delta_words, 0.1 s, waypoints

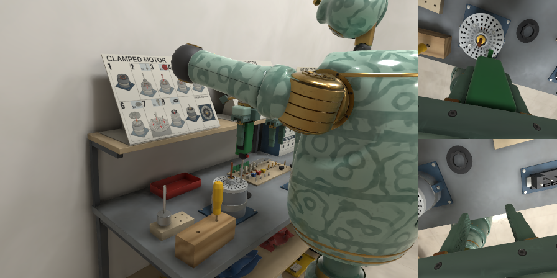R 279 313 1115, 0 100 -1, 69 1 72, 56. L 135 273 975, 0 100 -1, 63 0 78, 42. Base. Camera 548, 1 27 96, 100 -5 0

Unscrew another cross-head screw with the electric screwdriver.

R left 2 down 1 away 1 cw 1 L left 1 down 8 tipaway 0 close 10 B500500500
